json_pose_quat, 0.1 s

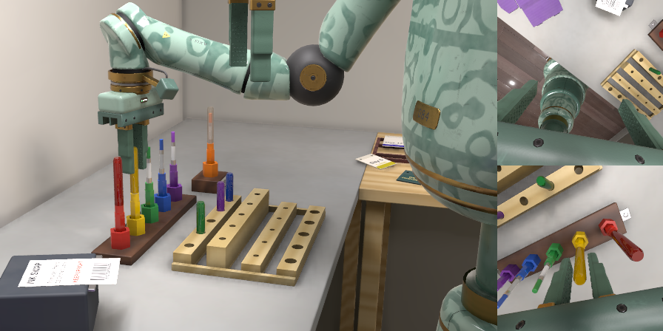R 464 -364 935, -1 0 -100, 64 77 0, 22. L 346 -42 1139, 0 0 -100, 0 -100 0, 110. Base. Camera 506 709 1238, -20 -94 -28, -98 21 2
{"right": {"position": [0.464, -0.364, 0.935], "rotation": [0.003, -0.338, -0.941, 0.000], "gripper": 0.022}, "left": {"position": [0.346, -0.042, 1.139], "rotation": [0.000, -1.000, 0.000, 0.001], "gripper": 0.110}, "base": [0.000, 0.000, 0.000]}

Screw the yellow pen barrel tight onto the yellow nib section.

{"right": {"position": [0.464, -0.365, 0.936], "rotation": [0.002, -0.117, -0.993, -0.003]}}
